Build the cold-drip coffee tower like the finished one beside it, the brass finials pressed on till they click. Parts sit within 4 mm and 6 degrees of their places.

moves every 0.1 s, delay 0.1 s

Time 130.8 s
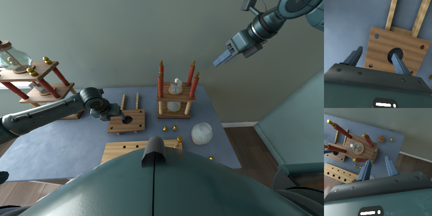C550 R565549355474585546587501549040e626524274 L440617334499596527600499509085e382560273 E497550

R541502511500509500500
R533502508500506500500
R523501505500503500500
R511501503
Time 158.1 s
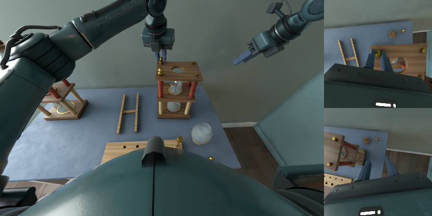C549 R583550359480585549592500538040e629527270 L503555371512592537596499471018e437527311 E497550

L500502502499500500500
L500502501498500501500
hold
hold
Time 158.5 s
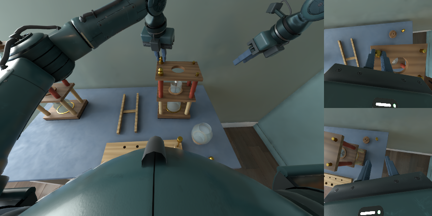C550 R583551359480585548592501538040e629527270 L503555370512593536596499471018e437526311 E497550

hold
hold
L500501500498500501518
hold
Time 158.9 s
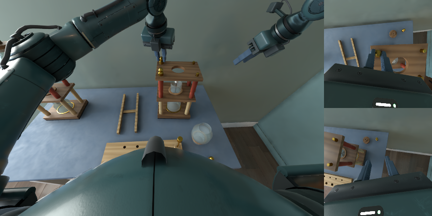C550 R583550359480585548592500538040e629527270 L503555370511593535596499471018e438526311 E497550

L500499500
L500496500
L500486500
L501479499
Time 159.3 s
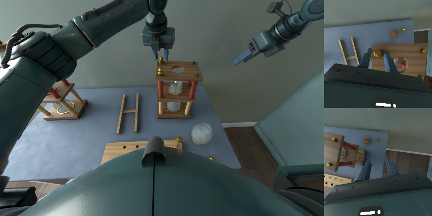C550 R583551359480585548592500538040e629527270 L503554370511593534596500471036e438525311 E497550

L504482495
L509490490500501500500
L517495481500503500500
L524498472501506499500
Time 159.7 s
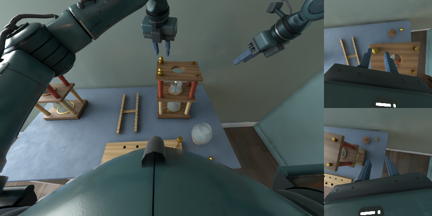C550 R583551359480585548592500538040e629527270 L506547367511593534595500470036e440522310 E497550

L530502465501508499500
L532505462501510500500e505500500
L534507461501511500500
L534508461502512499500
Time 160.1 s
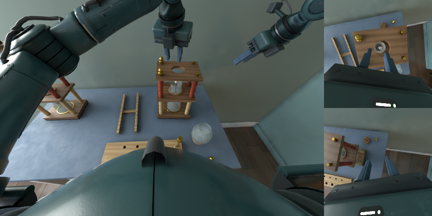C550 R583551359479585548592501538040e629527270 L519548351516593534590500457036e443523311 E497550

L534510460501513498500
L532511461501513498500
L532513461502514499500
L532515460502514499500
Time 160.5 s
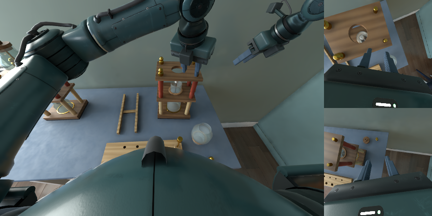C550 R583551359480585548592500538040e629527270 L533553334524591533581500441036e449526311 E497550

L530517460501515498500
L528519460501515498500
L527522461501516498500e514511499
L526525460501516498500e513511499
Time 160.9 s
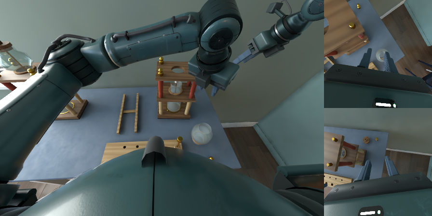C550 R583551359480585548592500538040e629527270 L545561316533590528565500424036e456531311 E497550

Re500500500 L522529462502516498500
L519531463501516498500
L516535465501515498500
L513537468501514497500
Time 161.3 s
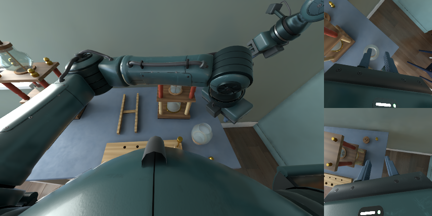C550 R583551359480585548592501538040e629527270 L554574300542588521545500411036e461539309 E497550

L509542471500513498500
L506545475500511498500e501521497
R500501500 L503547479500509498500e500522496
L501547484500507499500
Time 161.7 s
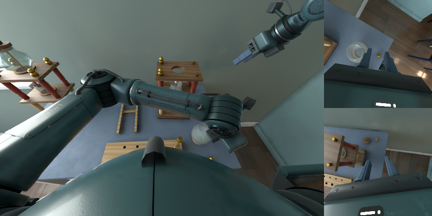C550 R583551359479585548592500538040e629527270 L558593288548587514528500404036e462549308 E497550

L500547489500505500500
L499544493
L499535496500501500500
L499526499
